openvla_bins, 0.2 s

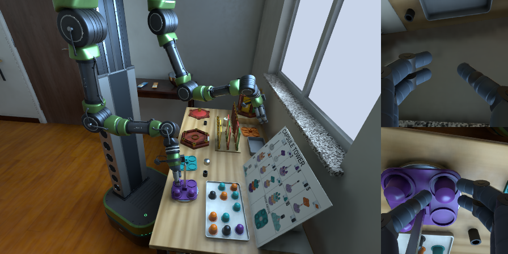R -60 237 896, 9 84 53, -12 -52 84, 30, tips 0 -24 145, 12 23 147, -12 23 147. L 397 -44 1057, 44 84 30, 38 -48 79, 31, tips 0 24 146, 12 -23 147, -12 -23 147. Base. Camera 722, 3 -85 -53

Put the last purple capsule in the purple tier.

128 117 114 128 126 125 61 128 128 128 128 128 128 128 128 128 128 128 128 128 128 128 63 128 128 128 128 128 128 128 128 128 128 128 128
